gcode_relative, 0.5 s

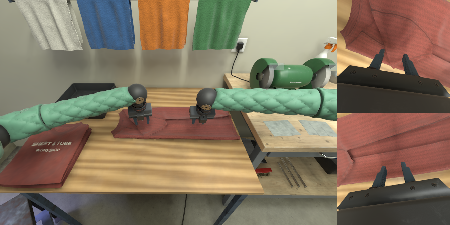R 712 -153 872, 34 1 -94, 1 -100 -1, 41. L 728 142 853, 19 3 -98, 17 -98 0, 50. Base. Head 0 41. Camera 147 -2 1434, 75 0 -66, 0 -100 0

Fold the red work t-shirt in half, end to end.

T1 G91 G1 X-7.9 Y89.6 Z-2.8 A-0.5 B0.2 C-0.1 S43.5
T2 G91 G1 X68.8 Y46.1 Z6.2 A1.0 B-4.7 C-4.9 S47.4
M100 (base) -0.1 -0.1 0.0
